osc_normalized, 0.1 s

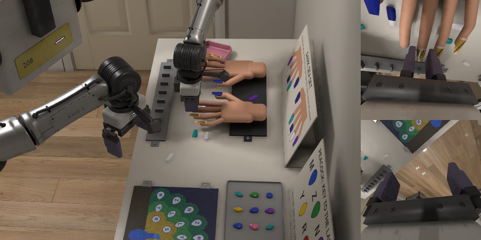R 505 -142 275, 0 0 -100, 0 -100 0, 94. L 418 222 67, 0 0 -100, 50 -87 0, 22. Base. Camera 1234 -853 1232, -46 58 -67, 81 58 -6

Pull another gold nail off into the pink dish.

[0.000, 0.000, 0.000, 0.000, 0.000, 0.000, -1.00, 0.000, 0.000, 0.000, 0.000, 0.000, 0.000, 0.53, 0.000, 0.000, 0.000]
